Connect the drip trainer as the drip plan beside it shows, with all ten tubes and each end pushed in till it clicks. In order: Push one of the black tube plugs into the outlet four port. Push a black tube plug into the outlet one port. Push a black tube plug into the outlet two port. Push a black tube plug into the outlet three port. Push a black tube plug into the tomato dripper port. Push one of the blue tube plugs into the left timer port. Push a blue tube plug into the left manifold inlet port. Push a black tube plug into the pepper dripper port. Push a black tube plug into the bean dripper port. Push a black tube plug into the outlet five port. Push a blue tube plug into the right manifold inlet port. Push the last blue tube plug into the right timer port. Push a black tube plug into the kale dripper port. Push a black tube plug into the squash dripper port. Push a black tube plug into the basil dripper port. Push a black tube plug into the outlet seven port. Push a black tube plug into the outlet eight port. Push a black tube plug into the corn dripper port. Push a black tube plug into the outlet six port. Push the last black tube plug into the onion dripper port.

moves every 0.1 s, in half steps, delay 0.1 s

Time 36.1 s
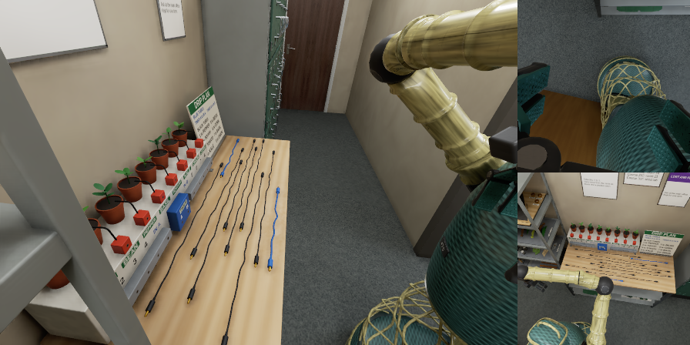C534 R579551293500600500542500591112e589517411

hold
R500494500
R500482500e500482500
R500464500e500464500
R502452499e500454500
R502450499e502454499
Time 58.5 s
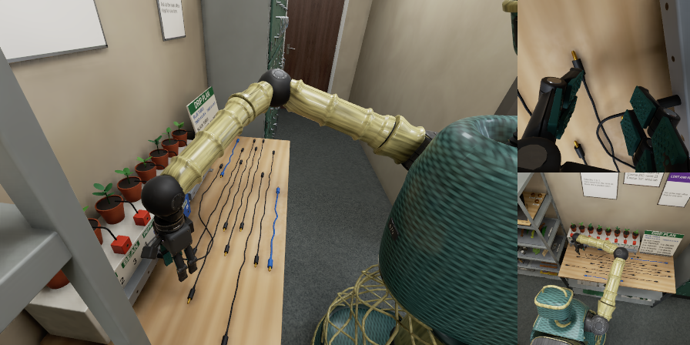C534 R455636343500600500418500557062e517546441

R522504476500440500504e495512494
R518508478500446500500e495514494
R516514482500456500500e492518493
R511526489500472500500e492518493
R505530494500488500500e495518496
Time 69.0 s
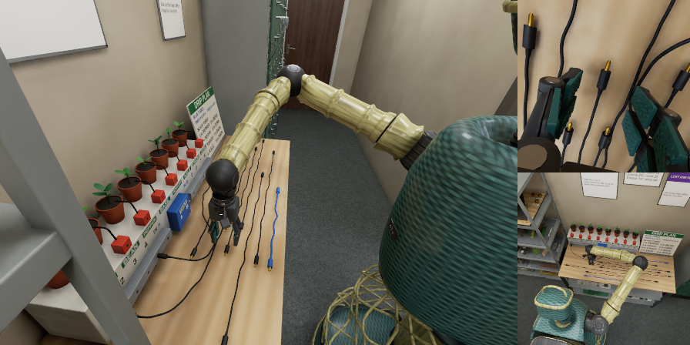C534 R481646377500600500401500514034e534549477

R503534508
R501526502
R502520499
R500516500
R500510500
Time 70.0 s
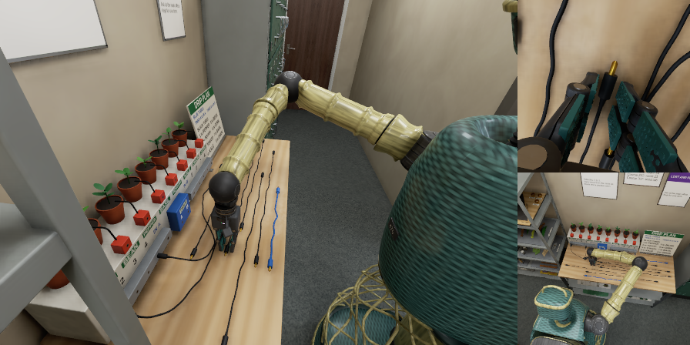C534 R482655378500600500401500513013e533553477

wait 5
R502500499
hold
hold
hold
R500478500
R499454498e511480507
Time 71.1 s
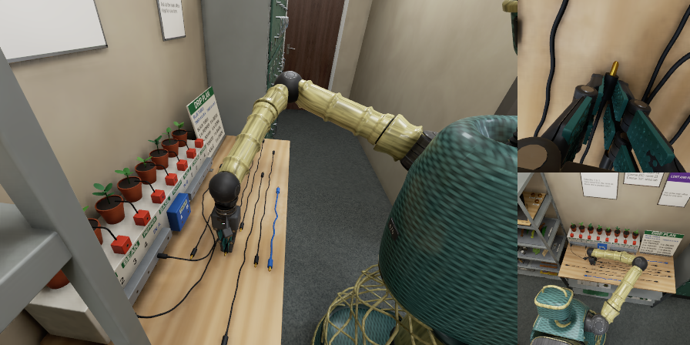C534 R482655378500600500401500513013e533551477

R495428491500508500500e510468500
R490416477500520500500e505458486
R478434456500538500500e488462461
R468464439500552500500e472474441
R462486431500560500500e463482430
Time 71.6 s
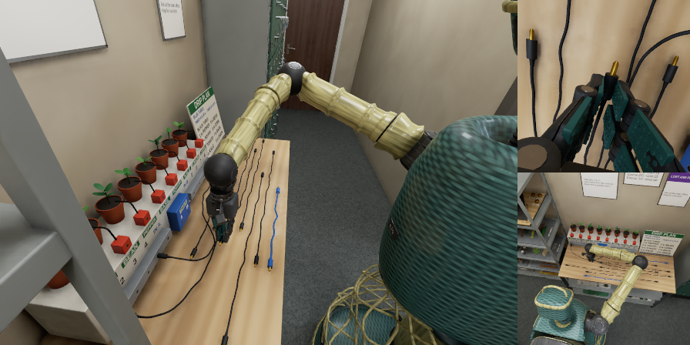C534 R479638373499600500404499529013e534544474

R463492430500562500500e465486429
R464496431500562500500e468488429
R464496431498560501500e470490429
R464496431498560501500e472490428
R464496431500562500500e474492427
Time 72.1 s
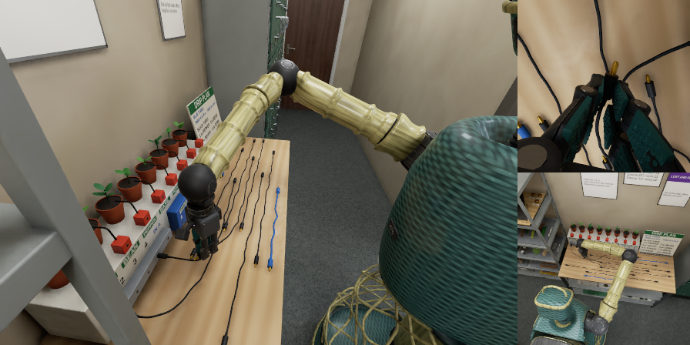C534 R469636354500600500435500576013e524540454

R464496431501562502500e477492424
R464498431500560503500e480492425
R463498433498560501500e482496428
R459500438498558501500e482500428
R449516454498546501500e481516436
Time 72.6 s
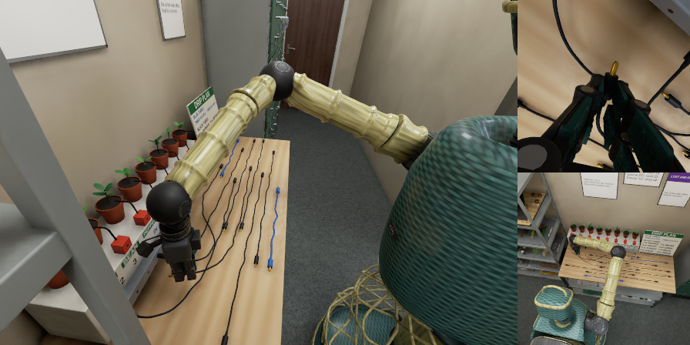C534 R457635334500600500494500600013e516539429

R441530470498530501500e481530449
R449534489500516500500e486530465
R467526500e491524485
R484512502500500503500
hold
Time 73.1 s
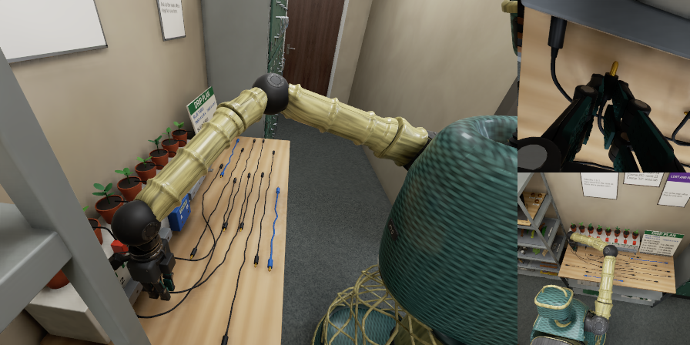C534 R445641329501600500514500599013e513545421

hold
hold
R495502496
R487504493
R485504494
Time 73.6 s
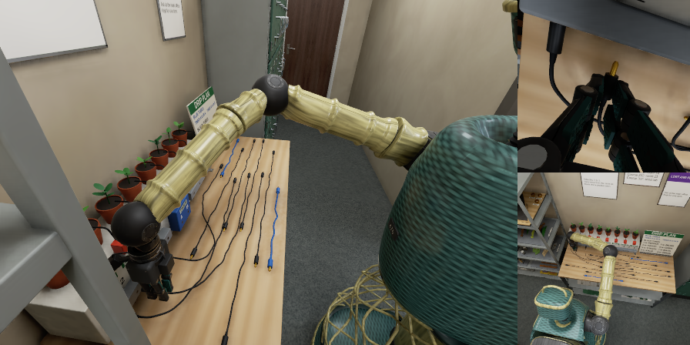C534 R445642329500600500513500599013e513545421

R485502497
R486500501
R486500501
R481500502
R480498503
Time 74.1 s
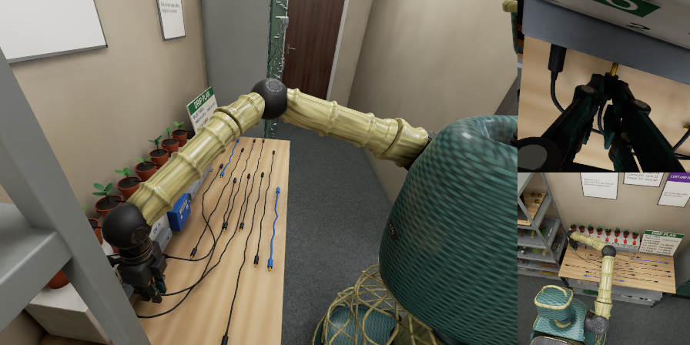C534 R440642328500600500513500599013e512548417

R477500503e495514494
R475500504e495514494
R477500503
R488500501
R496500501
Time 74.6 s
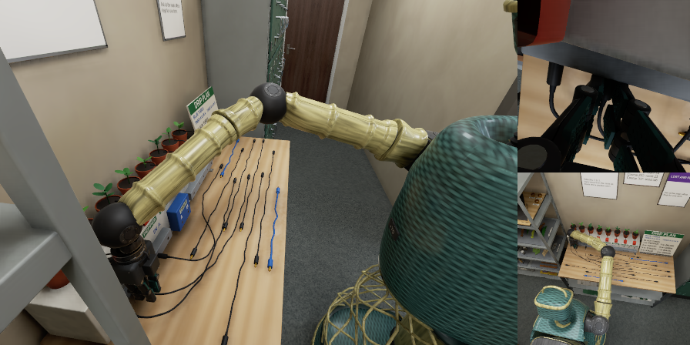C534 R437642329501600500513500599013e511550416

R504500499
R506500501
hold
hold
R504500499502500499516
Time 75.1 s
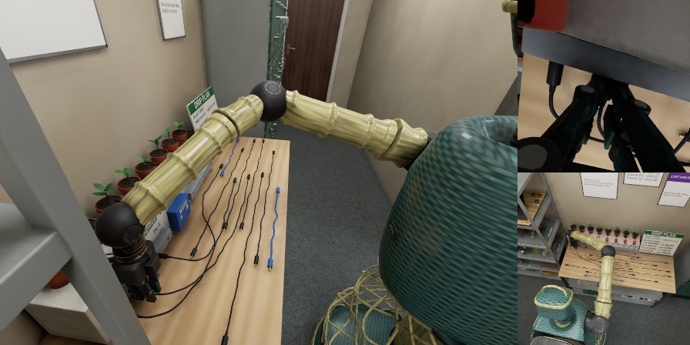C534 R437642329499600500513500599013e511549417

hold
hold
hold
R506490501
R511470501500498500500
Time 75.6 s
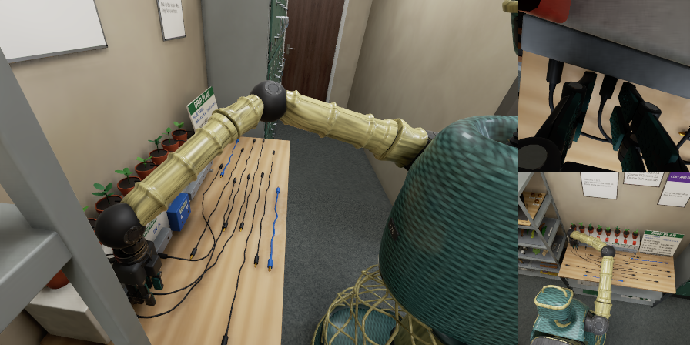C534 R438642329500600500513500599029e512548417

R519458511498486501504e508478527
R522462528500468500500e511484547
R523478546500454500506e511490557
R520490555500446500500e511496560
R519496556502442499505e513502563
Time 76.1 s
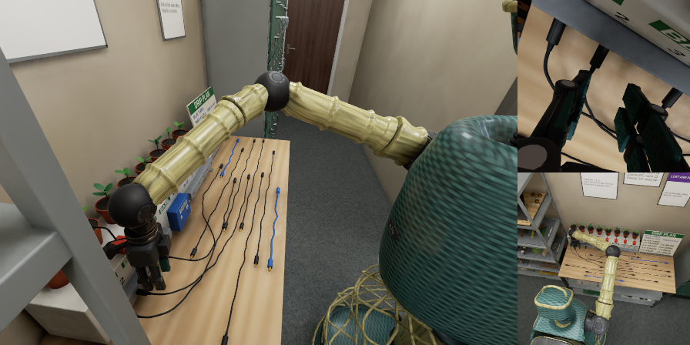C534 R444634337499600500481500598039e515543429

R517500558502440499500e512508561
R518502559499440498505e513508563
R518502559499442498500e515508562
R517500558502442499506e517512561
R519500556502442499500e517512558
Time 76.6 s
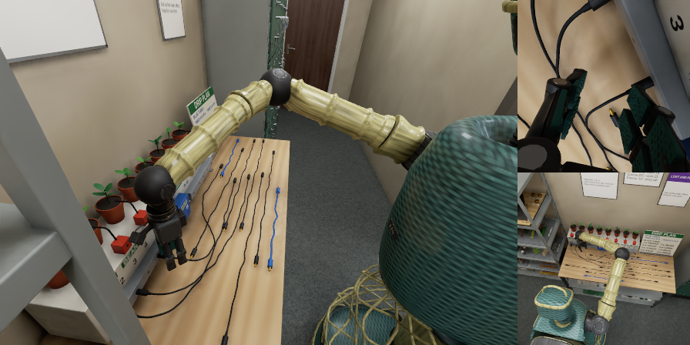C534 R449634353499600500431500573056e519546446

R519500556502442499505e520510558
R517500558500440500500e521508557
R516500556500444500504e522510554
R515500549500450500500e521510550
R511504537502462499500e514510535
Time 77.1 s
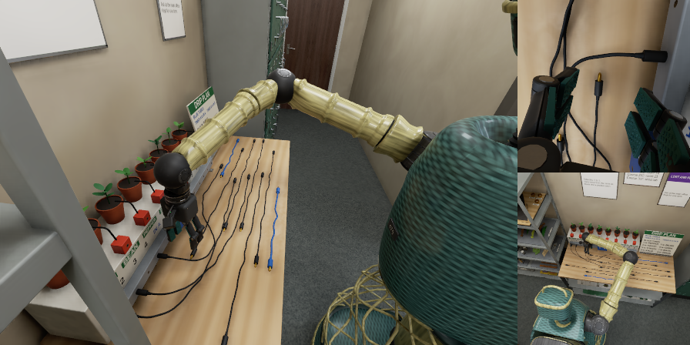C534 R453635368499600500404500528065e525548462

R507514522502476499500
R503516510500488500500
R502510503
hold
hold
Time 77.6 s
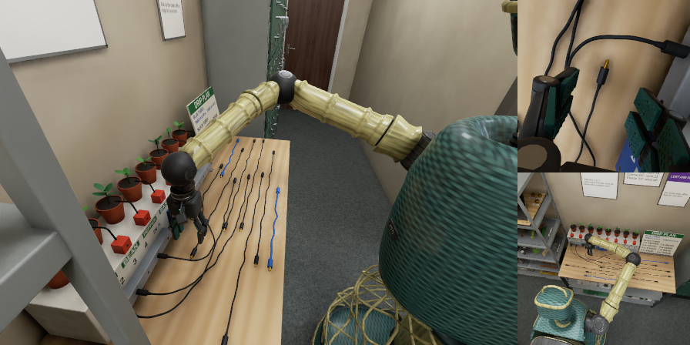C534 R454637372499600500401500516065e526550465

hold
R501520502502500499460
R503540508500500500460
R505554509500502500464e497530510
R506554511
R503548508
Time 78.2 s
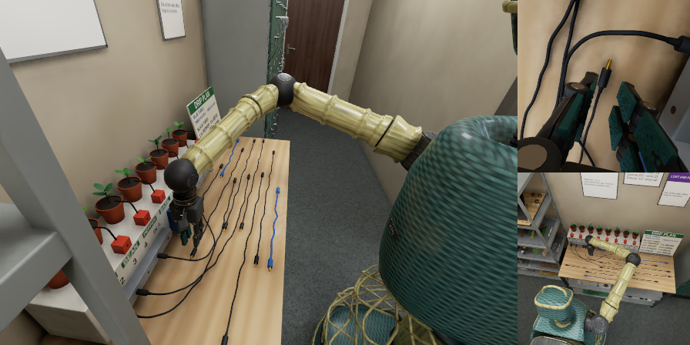C534 R455644373500600500401500517024e525554465

R502538503
R500528500
R500522500
R500512500
hold
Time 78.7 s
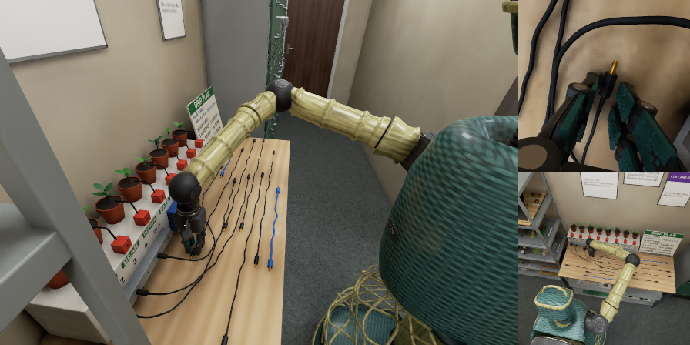C534 R455654374500600500401500517023e524558465

hold
R500500500500500500477
hold
hold
hold
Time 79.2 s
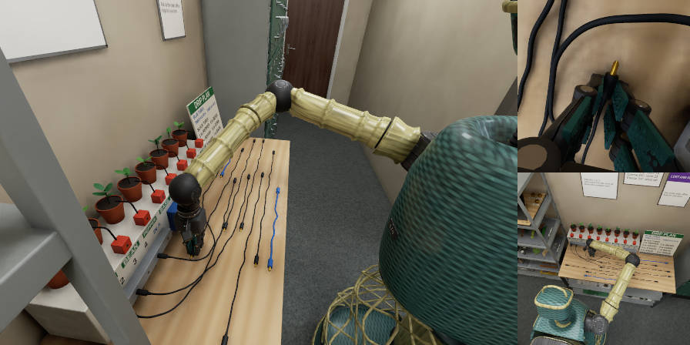C534 R455655374500600500401500517013e524558465

hold
hold
R502478499e504496505
R506454498e508482507
R508426497500504500500e512462506
R507410489500512500500e513452500
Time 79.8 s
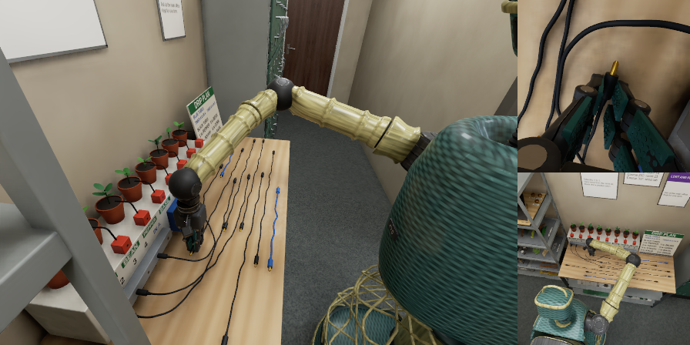C534 R456649374500600500402500517013e525556466

R506424475500532500500e505456486
R503452462502550499500e495464471
R500478454502558499500e488476461
R499494453500560500500e487482460
R498500456498560501500e486486463
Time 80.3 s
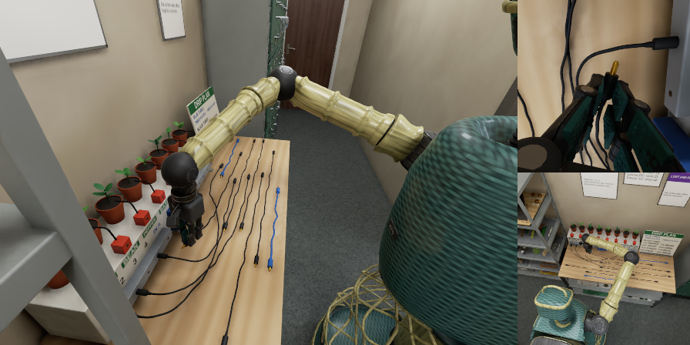C534 R457634364500600501419499559013e524545459

R498500456498560501500e488484461
R500500454500560500500e488484459
R500500454500562500500e488484459
R498498456500562500500e490482457
R498500456500560500500e490486457
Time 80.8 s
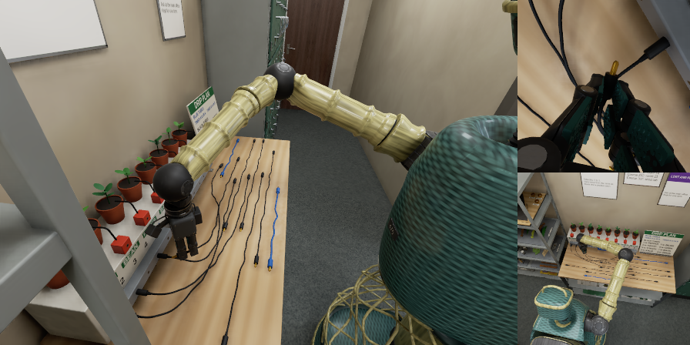C534 R456634352500600501465499594013e521540447

R500502454498560501500e490488457
R494502456498558501500e491486456
R475516468498546501500e485506458
R458532482500532500500
R457536493499518498500
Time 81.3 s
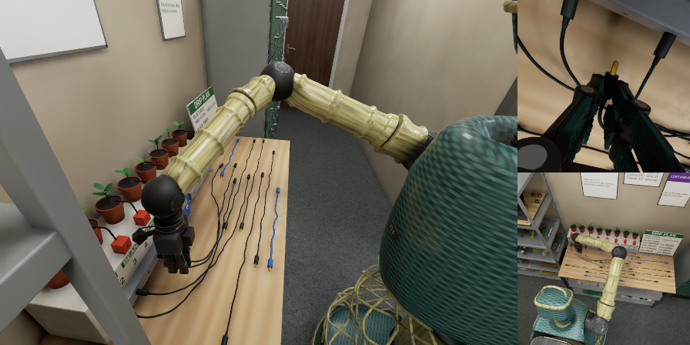C534 R451638343500600500510500599013e517541435

R469524499
R486510501
R496502501500500503500
hold
hold
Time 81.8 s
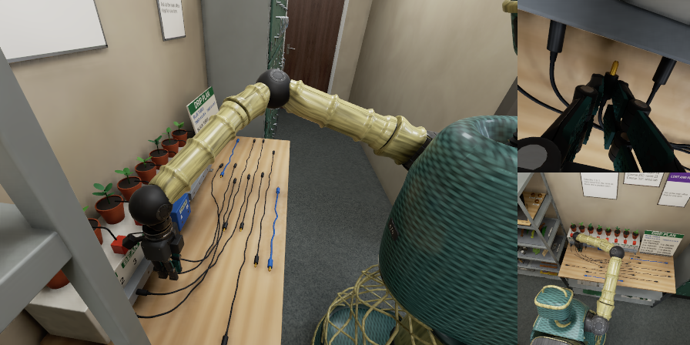C534 R447642343499600500513500599013e516544434

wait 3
R494502495
R487504493
R484504495
R483502498
R486500501
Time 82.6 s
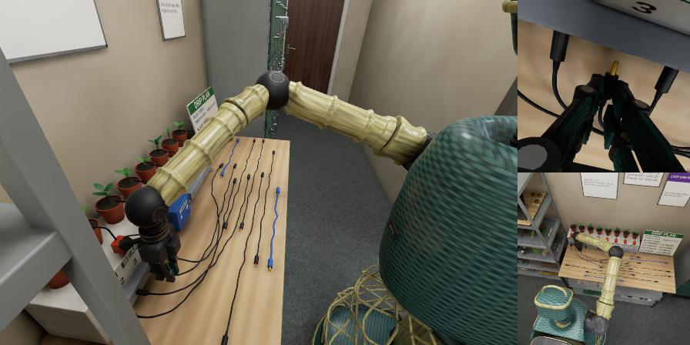C534 R445642342500600500513500599013e515545432

R486500501
R483500501e495510494
R481500502e494512492
R477500503e494512492
R474500502e494510489
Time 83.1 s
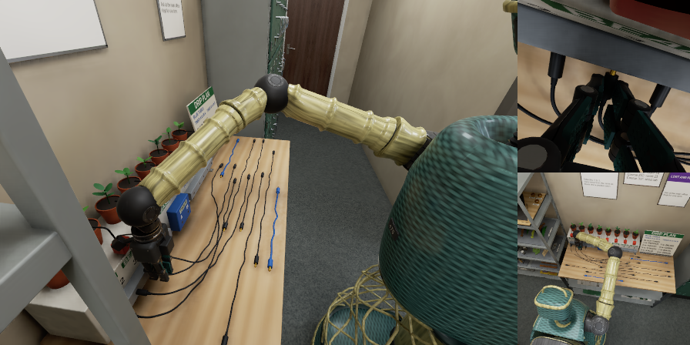C534 R440642342500600500513500599013e514547430

Re497504492
hold
R496500501
R504500499
hold
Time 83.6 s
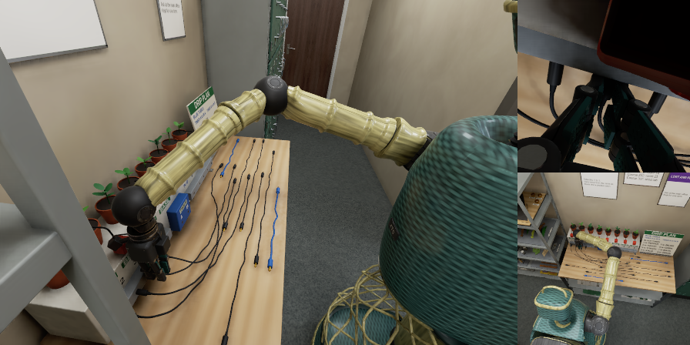C534 R439642342500600500513500599013e514547429

R504500499
hold
hold
R504500499502500499515
hold
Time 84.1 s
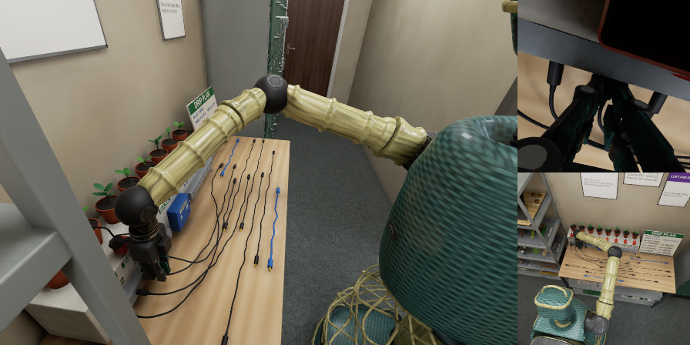C534 R439642342499600500513500599016e514547429

hold
hold
R504488502
R514466505500502500500e509480515
R522458528500510500503e517472538
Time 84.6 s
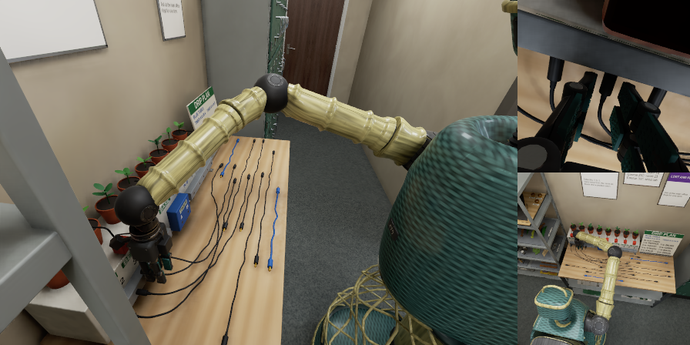C534 R441639343500600500514500599028e515545431

R529466566500520500500e526470566
R529480599500526500507e536468586
R527492616499530498500e542474596
R526498622499534498503e545478597
R527502623499534498500e548482594
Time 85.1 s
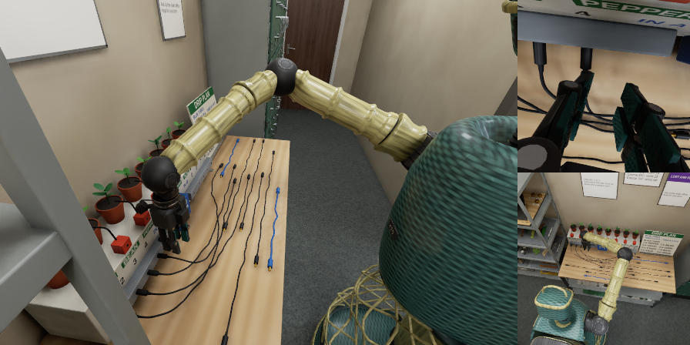C534 R448634368499600500538500593038e525537453

R527502623502534499503e550488590
R527502623502534499500e553486585
R526502622500534497503e557488583
R526502622500534497500e558492581
R526502622502534499503e560494577
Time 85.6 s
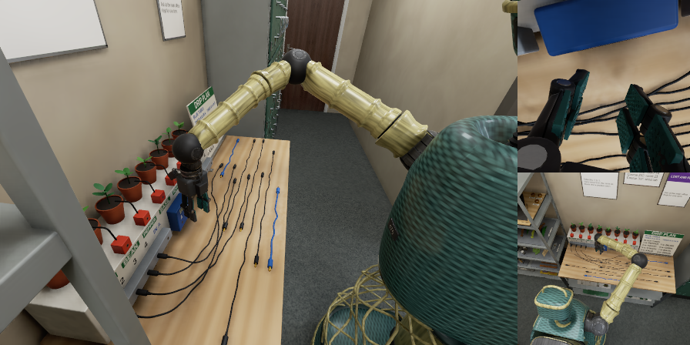C534 R455635398500600500562500578044e537534472

R525500623500534500500e563496575
R526502622500534500503e565500571
R526502622502532499500e564502567
R526502622502532499503e563504562
R526500622502534499500e567506560
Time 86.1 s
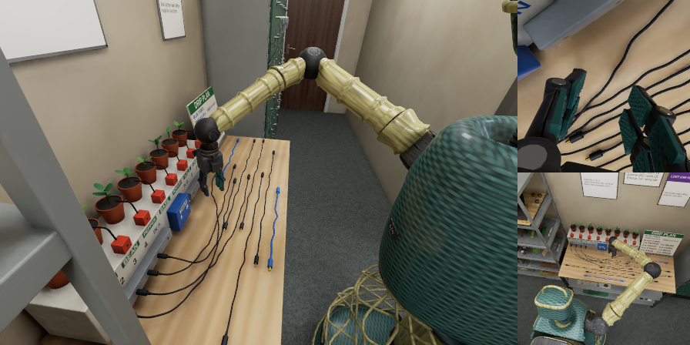C534 R463636435499600500585501552054e558534496

R526500622502534499503e566508555
R526502622502534499500e566510552
R525502620500532500503e564512549
R526502619500532500500e563514545
R526500622502534499503e560518542
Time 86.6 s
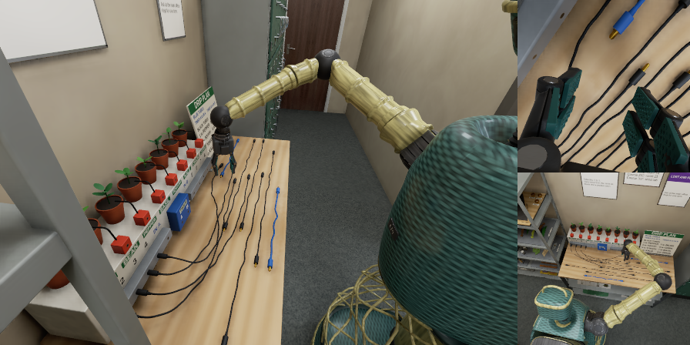C534 R471636469499600499597501523060e577537511

R526500622502534499500e557518537
R523504614502532499503e553516532
R521508602503528500500e542516525
R516518576503522500500e529516518
R509528538
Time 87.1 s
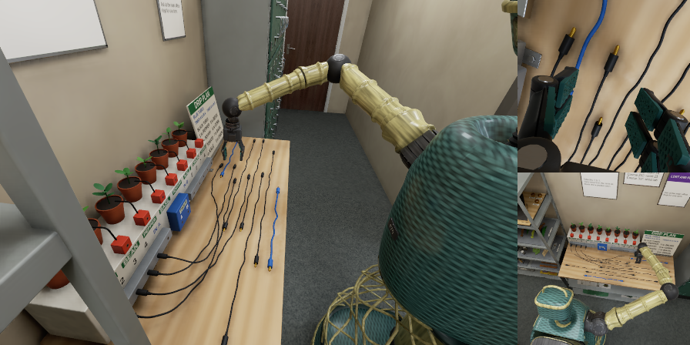C534 R478639498499600500600501495066e590542519

R503526510502504499500
R500512500
hold
hold
R499500498
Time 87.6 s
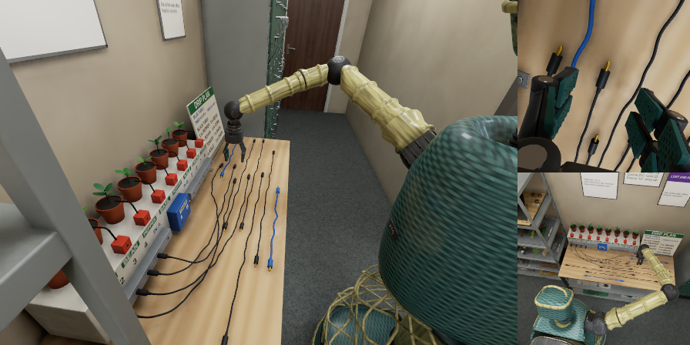C534 R478642499500600500600500493066e590543519

hold
R498500497
hold
hold
hold
R499514496500502500460
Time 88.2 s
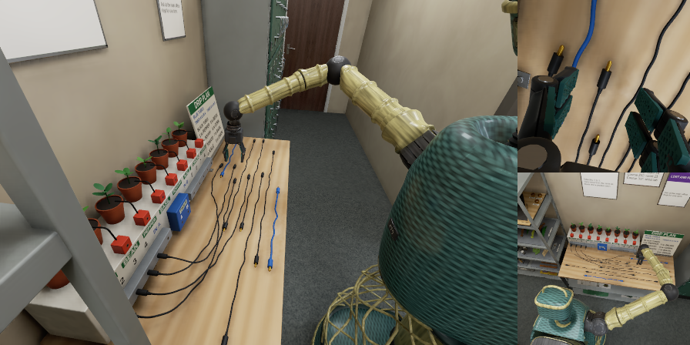C534 R478643499500600500600500493066e589543519

R495528491500506500460
R496536488500506500460
R497538490500506500471e486514498
R498532494e490514500
R499524498e493510501
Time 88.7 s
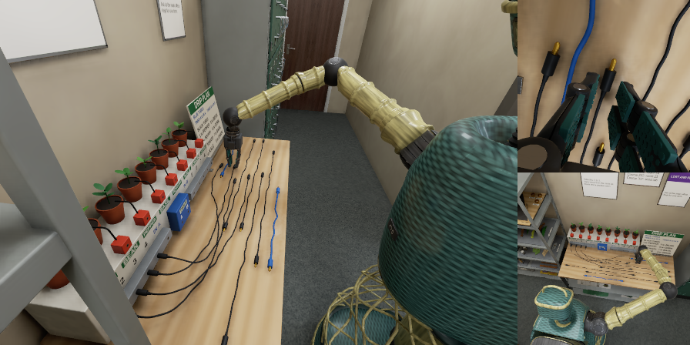C534 R477651497500600500599500488023e585546518

R500520497e496508501
R500516497
hold
hold
R502500499500500500477
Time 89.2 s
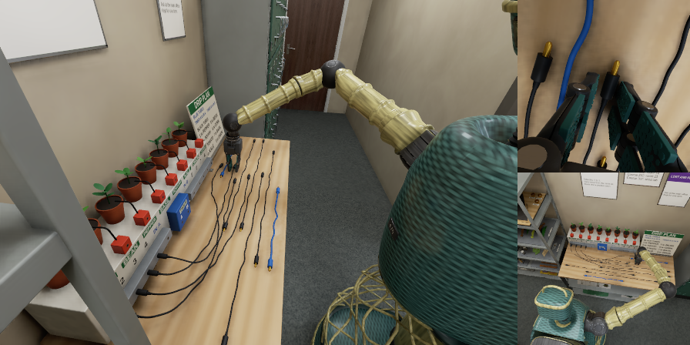C534 R477655497500600500599500488023e584547518

hold
hold
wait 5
R502498499
R503496500
hold
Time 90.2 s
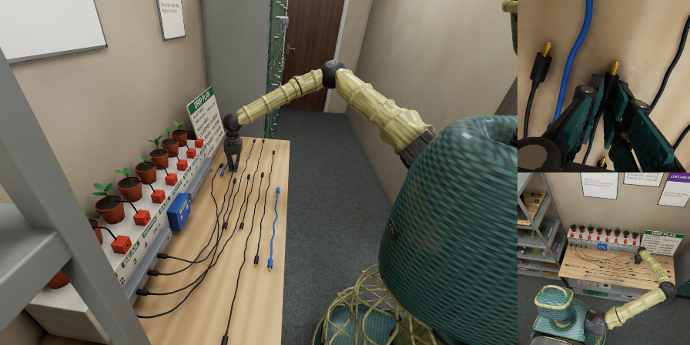C534 R477655497500600500599500488013e585547518

hold
hold
R500476497
R500448497
R500416497e521474501
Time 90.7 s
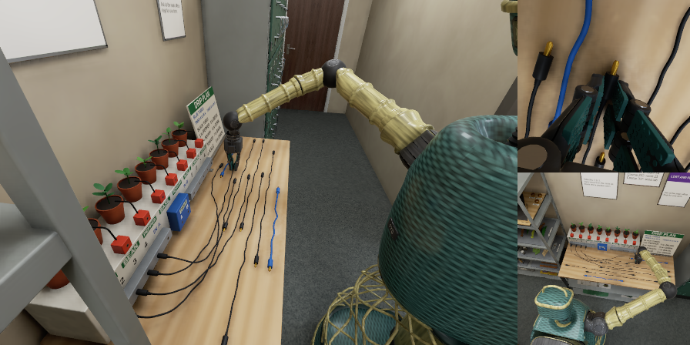C534 R477650497500600500599500488013e586545518

R501398492e526470500
R497394467502492499500e511462491
R490406435502484499500
R482436402502476499500
R479468382500472500500e456472466
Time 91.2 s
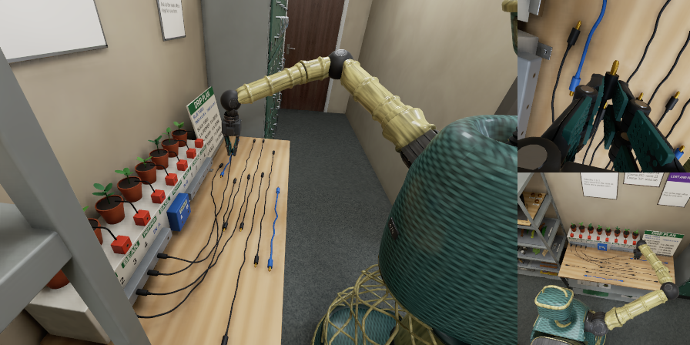C534 R476627488500600501600500496013e589537516

R479484375500470500500e449478464
R480488376499468498500e444480460
R479486375497468500500e441480457
R480488374498470501500e442482454
R481488375500470500500e441482450
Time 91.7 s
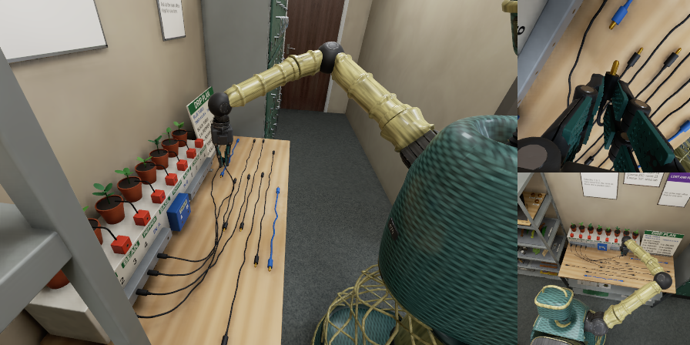C534 R469622451500600501596500528013e571528503

R480488376500468500500e440484445
R480488376497468500500e439486441
R480488376497470500500e439486438
R480486376498470501500e438490437
R480488376500470500500e438494434
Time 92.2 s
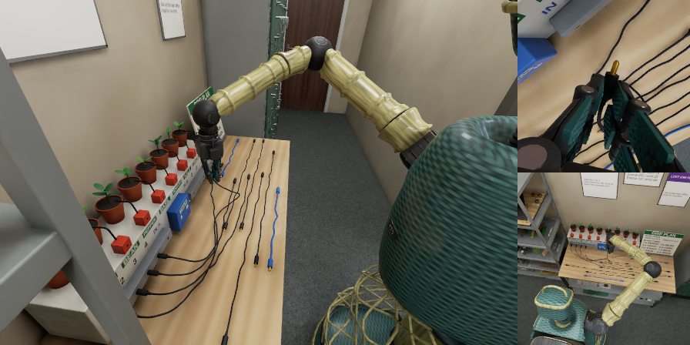C534 R464619420500600501585499552013e557525490

R480488376500470500500e439496428
R479488375498468501500e442498426
R480488376498468501500e445498423
R480488376498470501500e447500419
R480488376500470500500e448504416
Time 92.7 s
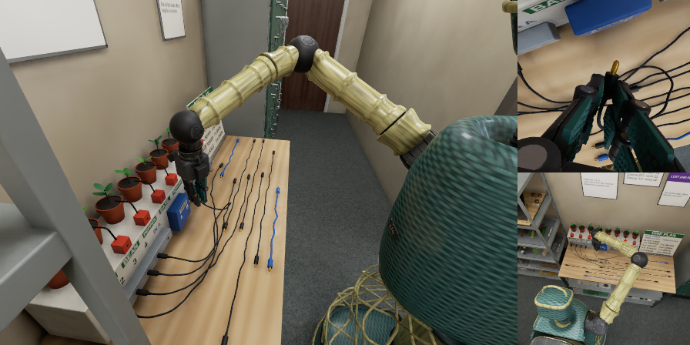C534 R457615383500600501564499577013e538523465

R480488376500468500500e448508414
R480488376498468501500e454508412
R480488376498470501500e457512409
R480488376498470501500e459514405
R480488376498470501500e462516403
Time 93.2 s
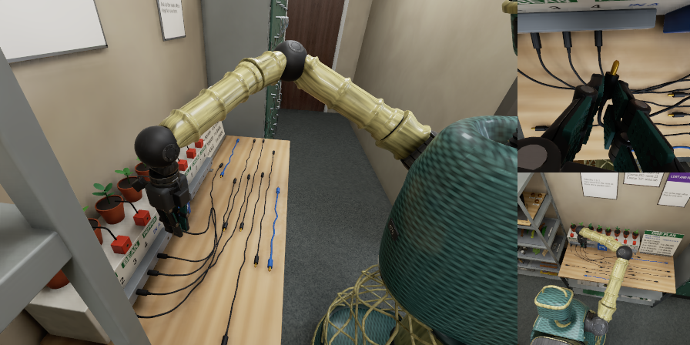C534 R451612349500600501539499592013e525526440

R480490376500470500500e464520399
R478492380500470500500e469524398
R462502403500474503500e472530405
R449516431500482503500e476540420
R450520465498490501500
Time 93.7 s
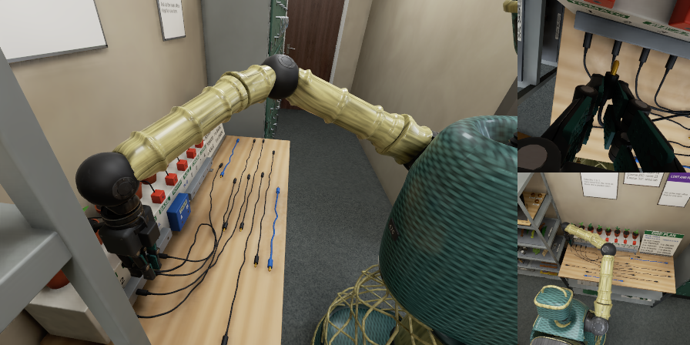C534 R443611322500600501517499599013e517532417

R461520492
R478508504
R492502503
hold
hold
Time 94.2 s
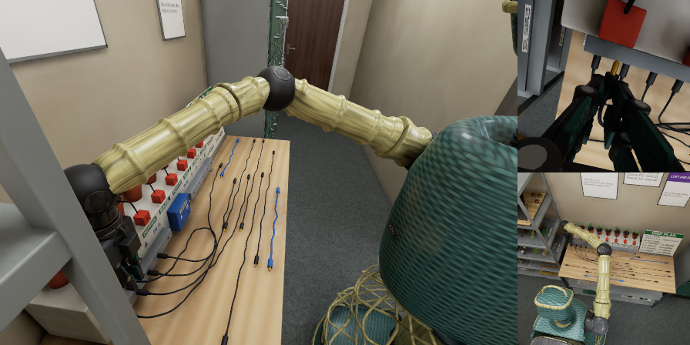C534 R436614320500600500514500599013e514538409

R501500502
hold
R502500503
hold
hold
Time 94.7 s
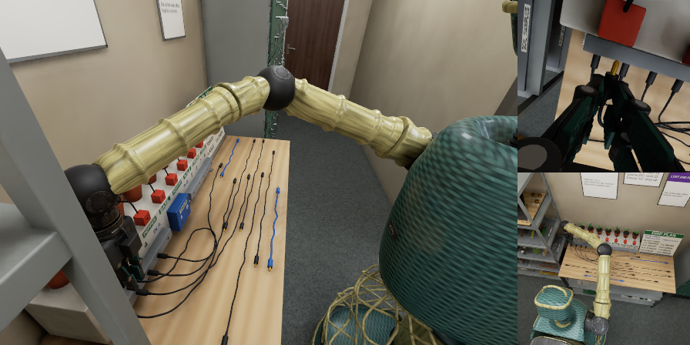C534 R437615320500600501514499599013e514537410

hold
R494502495
R489506489
R487506490
R486504495
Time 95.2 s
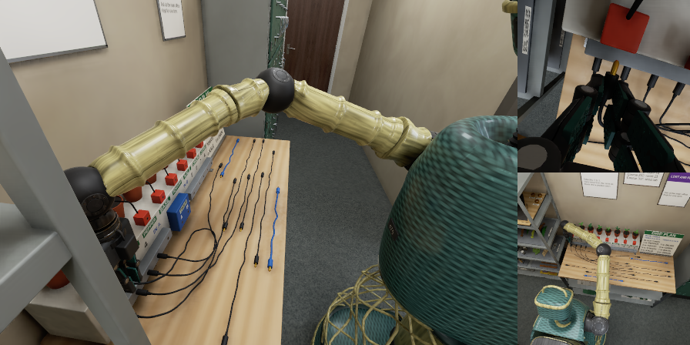C534 R435616319500600501514499599013e514539407

R486500501
R484498502
R481498502
R478500502e495514491
R475502504e495518494
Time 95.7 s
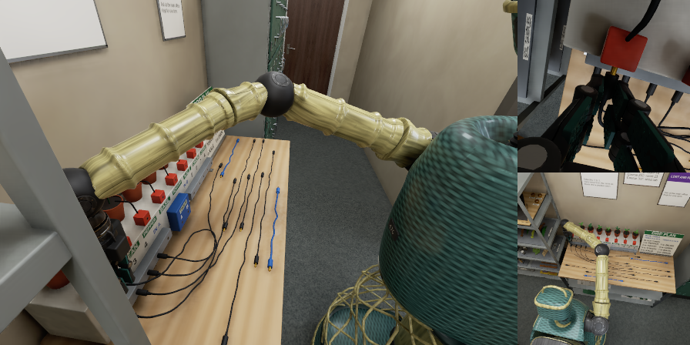C534 R431615319500600501514499599013e513540405

R476502506
R478502504500500503500
R487502503
R497502502
R504502502
